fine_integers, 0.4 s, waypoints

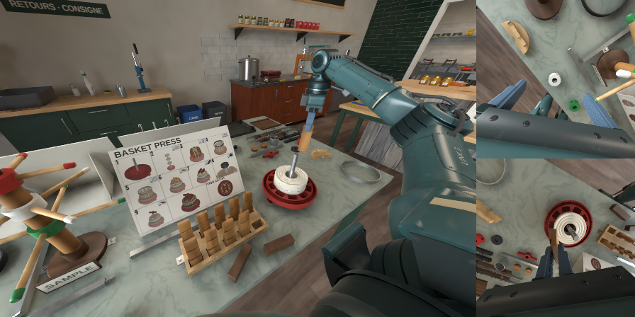R 446 -547 292, -1 0 -100, -62 78 0, 11. L 339 399 254, 0 0 -100, 68 -74 0, 110. Base. Camera 105 -45 528, 71 -42 -56, -51 -86 0
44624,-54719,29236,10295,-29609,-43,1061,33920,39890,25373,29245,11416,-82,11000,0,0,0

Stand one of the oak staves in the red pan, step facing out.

45307,-57023,18945,4901,-30961,41,7,33939,39892,25359,29248,11419,-88,11000,4,-1,0
